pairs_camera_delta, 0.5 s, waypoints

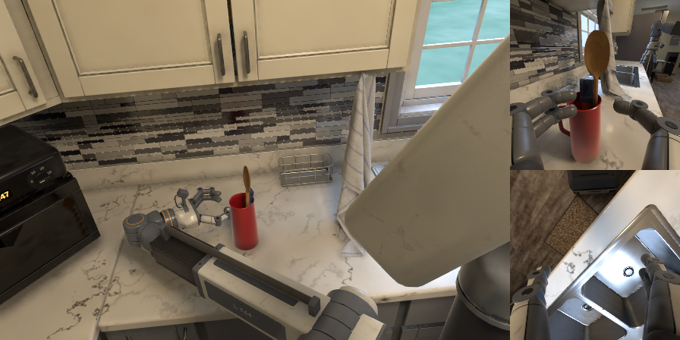R 684 137 943, 7 82 57, -75 -33 57, 126, tips 0 -75 146, 12 74 147, -12 74 147. L -84 91 1037, 88 -26 39, 47 51 -72, 46, tips 0 32 130, 12 -31 130, -12 -31 131. Camera 870, -7 -82 -57

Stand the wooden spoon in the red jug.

R: position x=+0 y=+0 z=+0 | L: position x=-40 y=+11 z=-43 rotation rx=-0.9 ry=-9.4 rz=-6.5 grip=-1 thumb thumb_x=+0 thumb_y=+0 thumb_z=-1 index index_x=+0 index_y=+0 index_z=+0 middle middle_x=+0 middle_y=+0 middle_z=+0
